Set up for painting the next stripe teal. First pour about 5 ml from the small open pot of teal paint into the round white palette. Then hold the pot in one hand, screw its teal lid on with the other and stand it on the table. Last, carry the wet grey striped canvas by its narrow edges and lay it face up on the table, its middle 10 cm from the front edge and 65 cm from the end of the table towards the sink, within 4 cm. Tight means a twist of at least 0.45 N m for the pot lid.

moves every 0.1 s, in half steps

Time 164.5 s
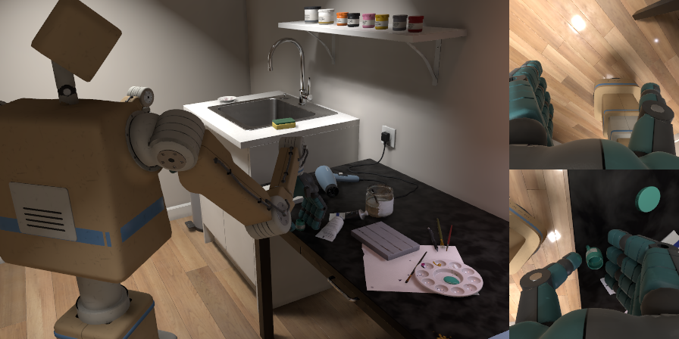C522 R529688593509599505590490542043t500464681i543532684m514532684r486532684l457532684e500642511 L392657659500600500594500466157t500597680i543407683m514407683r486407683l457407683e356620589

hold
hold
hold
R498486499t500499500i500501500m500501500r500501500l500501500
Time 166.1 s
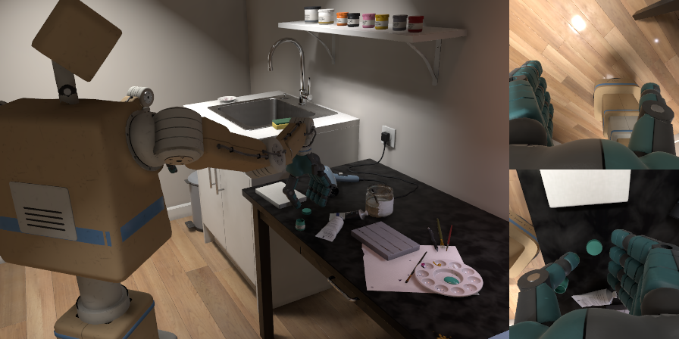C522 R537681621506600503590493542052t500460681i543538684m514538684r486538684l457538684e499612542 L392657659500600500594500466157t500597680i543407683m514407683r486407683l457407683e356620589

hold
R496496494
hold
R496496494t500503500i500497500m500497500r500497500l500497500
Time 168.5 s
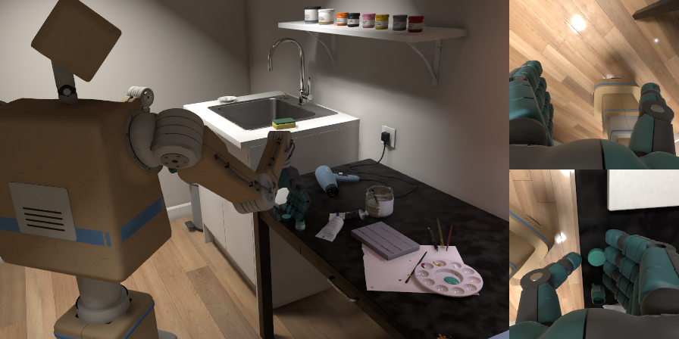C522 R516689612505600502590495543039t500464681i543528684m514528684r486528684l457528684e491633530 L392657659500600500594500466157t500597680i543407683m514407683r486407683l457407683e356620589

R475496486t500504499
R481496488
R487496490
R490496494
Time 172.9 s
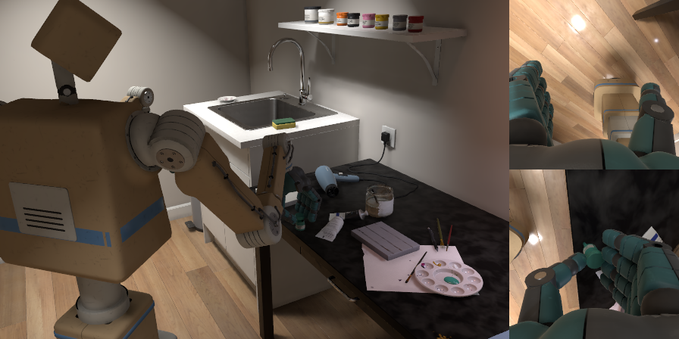C522 R528681593525596512587472542024t500474679i543524683m514524683r486524683l457524683e494647508 L392657659500600500594500466157t500597680i543407683m514407683r486407683l457407683e356620589

R506500490
hold
R499498497
hold
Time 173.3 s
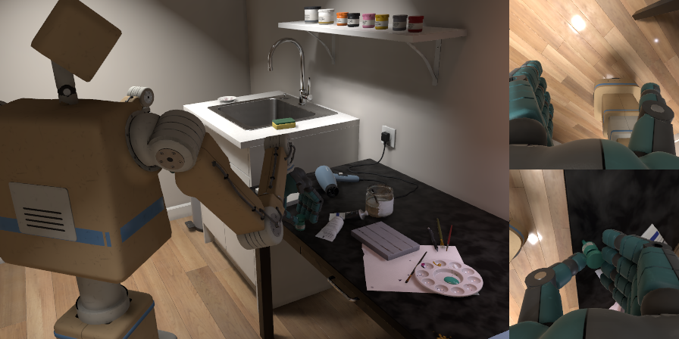C522 R528682592525596512587472542024t500474679i543524683m514524683r486524683l457524683e495647507 L392657659500600500594500466157t500597680i543407683m514407683r486407683l457407683e356620589

hold
R496498500499500502500
R495498502497500503500
R495498502497500503500
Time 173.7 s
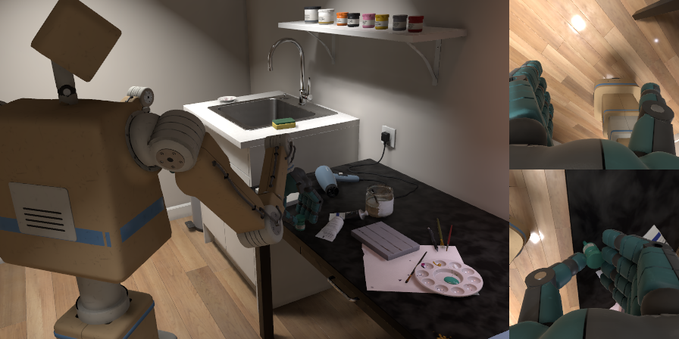C522 R528682592524597510587474542024t500474679i543524683m514524683r486524683l457524683e495647508 L392657659500600500594500466157t500597680i543407683m514407683r486407683l457407683e356620589

R495498502
R498500499
R499502497
R499504497
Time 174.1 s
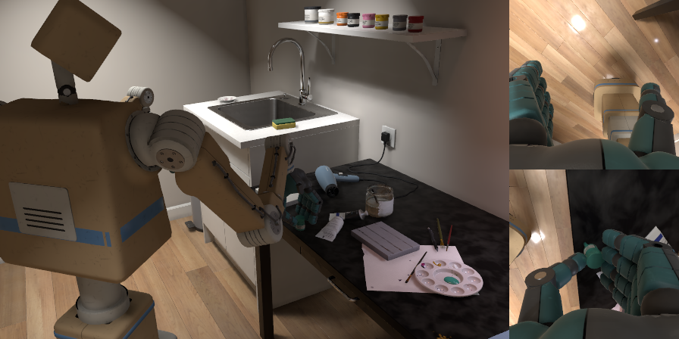C522 R528683593523597510587475542024t500474679i543524683m514524683r486524683l457524683e494647509 L392657659500600500594500466157t500597680i543407683m514407683r486407683l457407683e356620589

R498504499
hold
hold
hold
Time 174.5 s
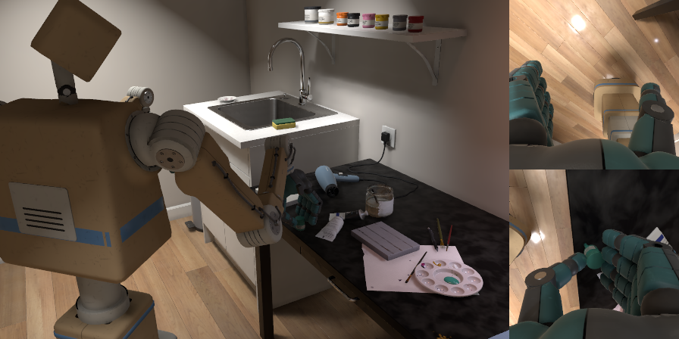C522 R528684593523597510587475542024t500474679i543524683m514524683r486524683l457524683e494647509 L392657659500600500594500466157t500597680i543407683m514407683r486407683l457407683e356620589

R499500497
R499502497
R499504497
R498504499500502500500
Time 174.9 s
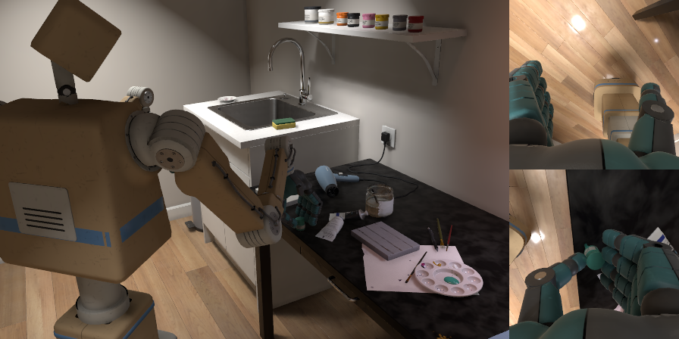C522 R528685593523597510587475542024t500474679i543523683m514524683r486523683l457523683e494647509 L392657659500600500594500466157t500597680i543407683m514407683r486407683l457407683e356620589

R498502499500512500500
R498498499502524501500
R498498499500530500500
R498498499500530500500
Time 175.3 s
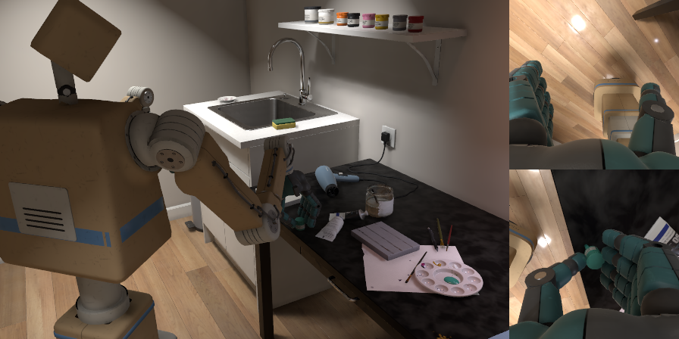C522 R527685593524597506593475526024t500474679i543523683m514524683r486523683l457523683e493646511 L392657659500600500594500466157t500597680i543407683m514407683r486407683l457407683e356620589

R498498499500528500500
R500498500500528500500
R499498502500530500500t500508498m500495498r500495498
R498498499500528500500
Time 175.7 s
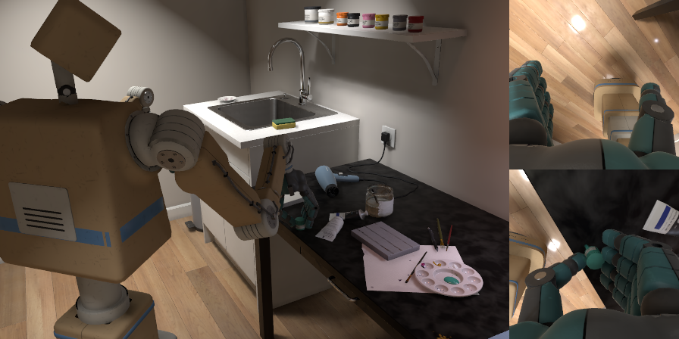C522 R527685593524597501597476504024t500474679i543523683m514523683r486523683l457523683e492645514 L392657659500600500594500466157t500597680i543407683m514407683r486407683l457407683e356620589

R498498499501516498500
hold
hold
hold
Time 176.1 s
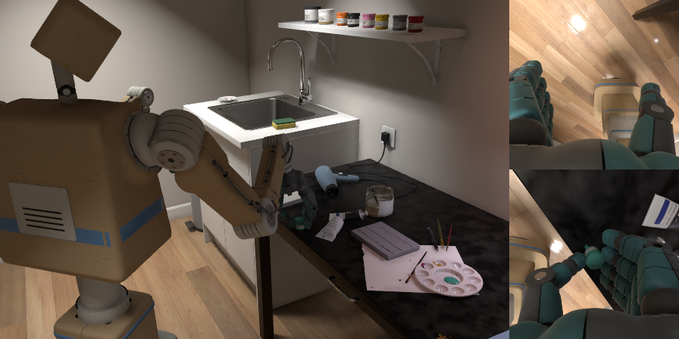C522 R527685593525597500597475500024t500474680i543523683m514523683r486523683l457523683e492644515 L392657659500600500594500466157t500597680i543407683m514407683r486407683l457407683e356620589

R501496498t500510497m500494498r500494498
Rt500508498m500496499r500496499
R501496498500500500500t500503500i500499500m500499500r500499500l500499500
Rt500499500i500501500m500501500r500501500l500501500
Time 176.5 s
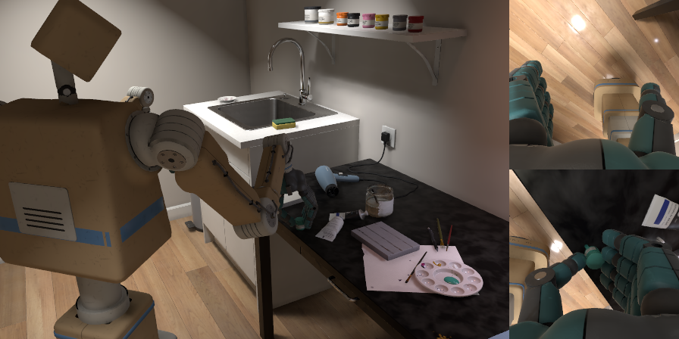C522 R528685594525597500597475500025t500473680i543524684m514524684r486524684l457524683e492644515 L392657659500600500594500466157t500597680i543407683m514407683r486407683l457407683e356620589

R499496497t500499500i500501500m500501500r500501500l500501500
Rt500498500i500502500m500502500r500502500l500502500
Rt500498500i500503500m500503500r500503500l500503500
Rt500497500i500503500m500504500r500504500l500503500
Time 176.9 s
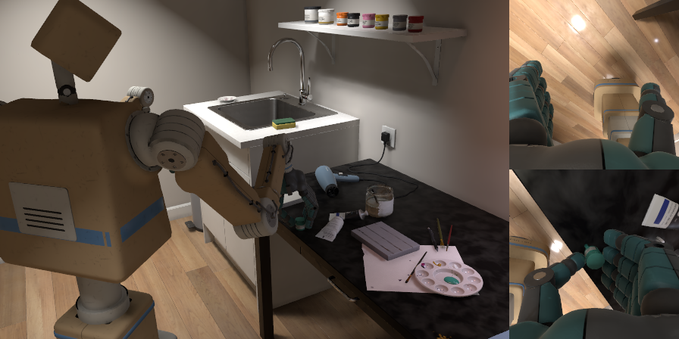C522 R528685593525597500597475500030t500471680i543526684m514526684r486526684l457526684e492644515 L392657659500600500594500466157t500597680i543407683m514407683r486407683l457407683e356620589

hold
Ri500502500l500502500
Rt500498500
R499496497500498500500
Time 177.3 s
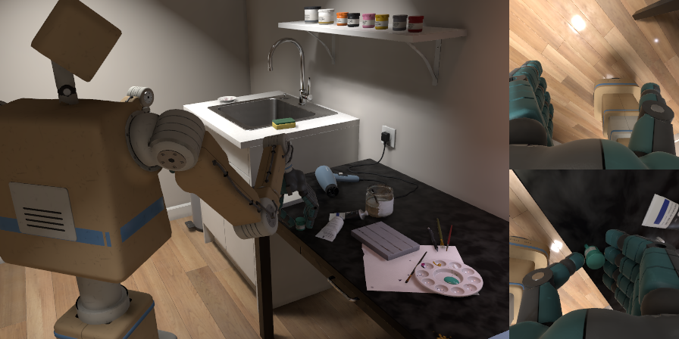C522 R528685593525597500597475500034t500469680i543529684m514529684r486529684l457529684e492644515 L392657659500600500594500466157t500597680i543407683m514407683r486407683l457407683e356620589

R499496497499488504500
R501494498498478510500t500499500
R501494496497472512500
R501494496497470512500
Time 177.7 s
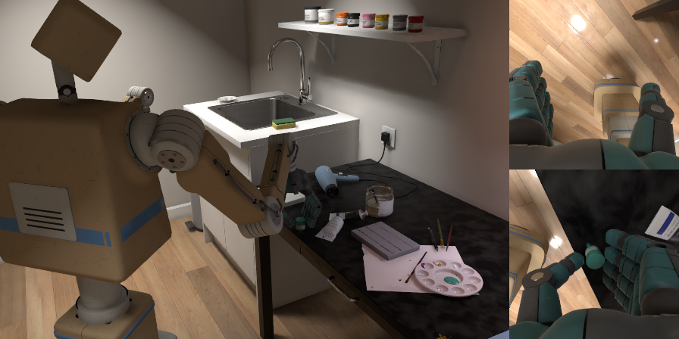C522 R528685593518598502597482517035t500468680i543529684m514529684r486529684l457529684e495643514 L392657659500600500594500466157t500597680i543407683m514407683r486407683l457407683e356620589

R501496496499468514500
R501496498499468514500
R501496496497472512500
R501494496498476510500
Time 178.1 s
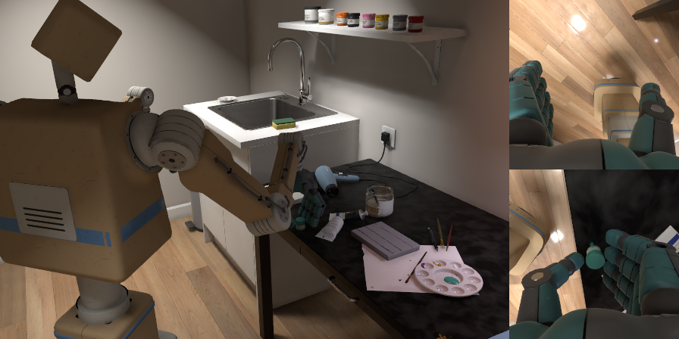C522 R528685593508600503592492539035t500468680i543529684m514529684r486529684l457529684e500641513 L392657659500600500594500466157t500597680i543407683m514407683r486407683l457407683e356620589

R499494497500486506500
hold
R499496497500500500500
R499496497t500503500i500497500m500497500r500497500l500497500
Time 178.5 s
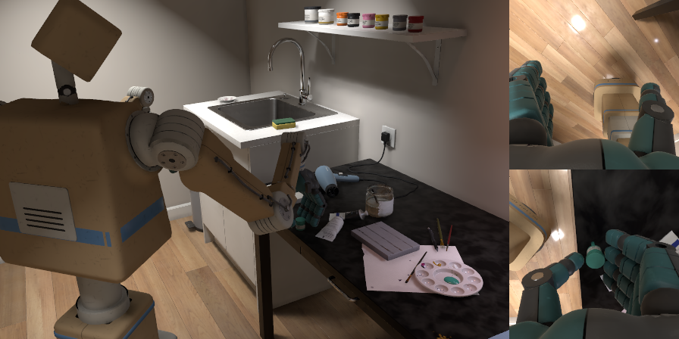C522 R528685593506600503590494543035t500468680i543529684m514529684r486529684l457529684e501640513 L392657659500600500594500466157t500597680i543407683m514407683r486407683l457407683e356620589

Rt500505500i500495500m500495500r500495500l500495500
Ri500495500m500495500r500495500l500495500
Rt500505500i500495500m500495500r500495500l500495500
Rt500505500i500495500m500495500r500495500l500495500
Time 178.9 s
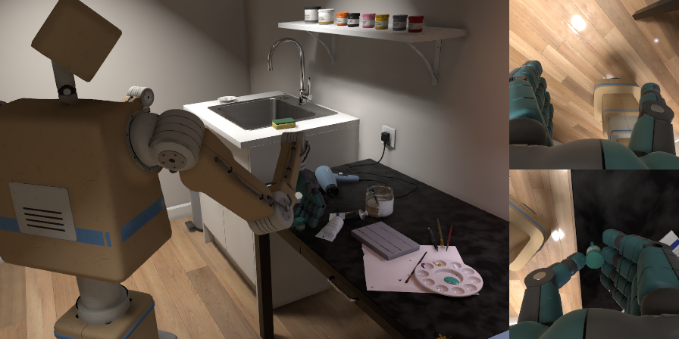C522 R528685593506600503590494543026t500472680i543523684m514523684r486523684l457523684e501640513 L392657659500600500594500466157t500597680i543407683m514407683r486407683l457407683e356620589

Rt500503499i500499499m500499499r500499499l500499499
Rt500507498i500498499m500498499r500498499l500498499
Rt500512495i500496498m500496498r500496498l500496498
Rt500513495
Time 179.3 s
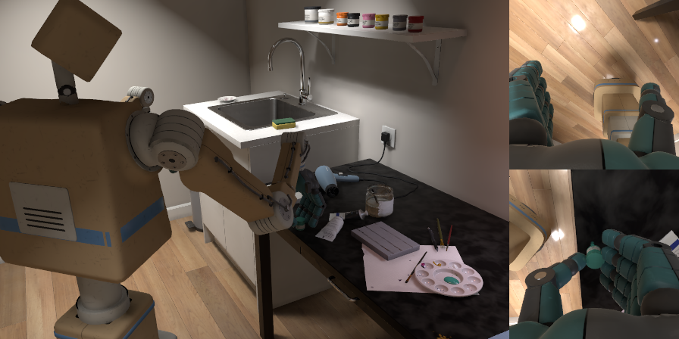C522 R528685593506600503590494543023t500474680i543523683m514523683r486523683l457523683e501640513 L392657659500600500594500466157t500597680i543407683m514407683r486407683l457407683e356620589

Ri500494498m500494498r500494498l500494498
hold
hold
R498488499 L495498502505500498500t500494500i500506500m500506500r500506500l500506500
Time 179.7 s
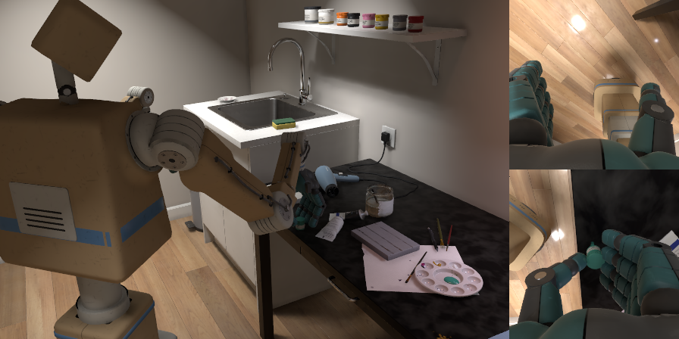C522 R528685593506600503590494543023t500475679i543523683m514523683r486523683l457523683e501640513 L392657659500600501594500466157t500596680i543407683m514407683r486407683l457407683e356620589

R496480499 L491498507510502496500t500489500i500511500m500511500r500511500l500511500
R492468503502498501500 L487500512516502493500t500488500i500512500m500512500r500512500l500512500
R485462511503494503500 L485502516523504492500t500490500i500511500m500511500r500511500l500511500
R473456519507490505500 L484504519528504490500t500490499i500511500m500511500r500511500l500511500
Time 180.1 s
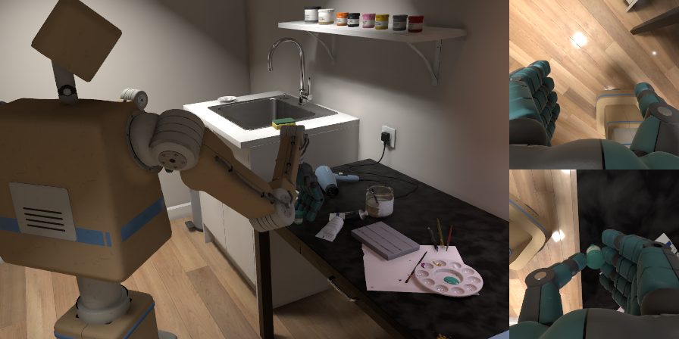C522 R526678595504600505589494546023t500475679i543523683m514523683r486523683l457523683e502638514 L390657663506599515593500464137t500584681i543421684m514421684r486421684l457421684e351625586

R461454528508486507500 L483502521532504489500t500490500i500511500m500511500r500511500l500511500
R450456538510480508500 L483498521535504488500t500490500i500511500m500511500r500511500l500511500
R441456545513478512500 L486498520535504488500t500490500i500511500m500511500r500511500l500511500
R436456548514476512500 L487496516534504490500t500490500i500511500m500511500r500511500l500511500
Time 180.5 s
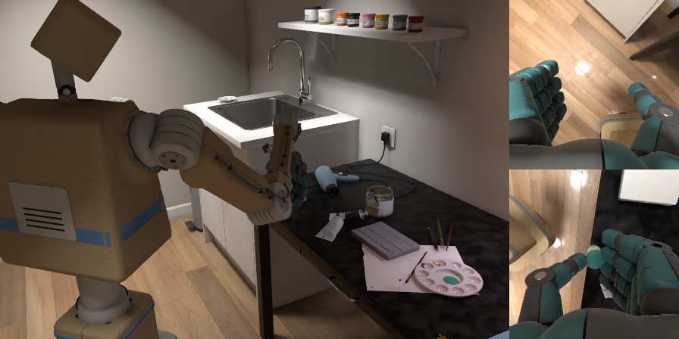C522 R515669604496599513581496558023t500475679i543523683m514523683r486523683l457523683e501636519 L387658668515591539592502461113t500573681i543435684m514435684r486435684l457435684e343635579

R436456548514476512500 L490492513536504491500t500490500i500511500m500511500r500511500l500511500
R435456545513476512500 L493488512536504491500t500490500i500511500m500511500r500511500l500511500
R434454542513476512500 L494488510536502491500t500490500i500511500m500511500r500511500l500511500
R432452540513476512500 L494488509535502493500t500490500i500511500m500511500r500511500l500511500
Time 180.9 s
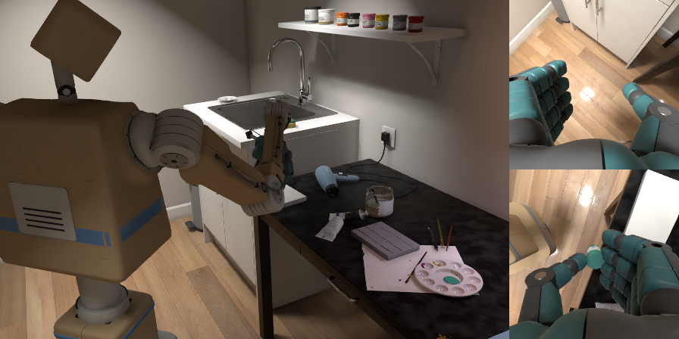C522 R500660614484597521569496572023t500475679i543523683m514523683r486523683l457523683e497633526 L386655671521576561591506460089t500563681i543448684m514448684r486448684l457448684e336644569

R433450538513476510500 L495486507535504493500t500490500i500512500m500512500r500512500l500512500
R431450537513476510500 L496484505536504491500t500490500i500512500m500512500r500512500l500512500
R432450535513476512500 L495482502536502491500t500489500i500511500m500511500r500511500l500511500
R431448533511476511500 L496482500536502491500t500489499i500506499m500506499r500506499l500506499
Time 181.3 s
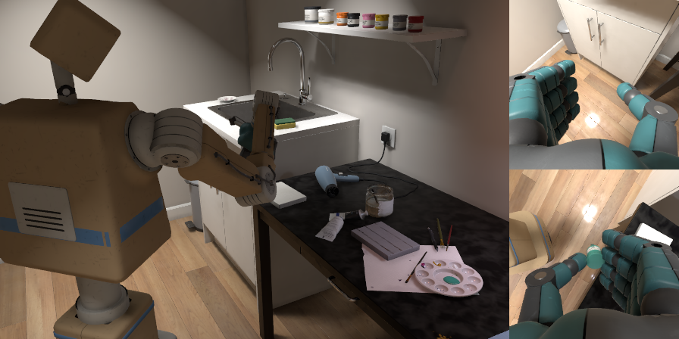C522 R485649623473593525555493583023t500475679i543523683m514523683r486523683l457523683e493629533 L385652673527556578591512460065t500552681i543461684m514461684r486461684l457461684e332652557

R432448531511476511500 L498480499537502493500t500489499i500504499m500504499r500504499l500504499
R431448528511476511500 L497480497537504493500t500488500i500502500m500502500r500502500l500502500
R433446527510478508500 L497478497537504493500t500494499i500504500m500504500r500504500l500504500
R432444525510478508500 L498480495535502493500t500499500i500501500m500501500r500501500l500501500
